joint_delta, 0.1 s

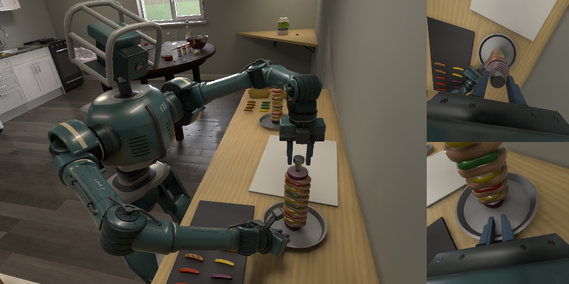R joints 81 13 -113 69 -31 24 -71, 536 96 21, 11 79 -60, 99 -14 0, 14. L joints 110 27 -97 72 -74 98 162, 543 162 265, 0 1 -100, 88 47 1, 38. Torso joints 378. Base. Camera 780 -455 704, -58 65 -50, 78 62 -9

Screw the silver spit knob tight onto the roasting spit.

R496494492491498504503500 L498499499498499499499496 B500500500
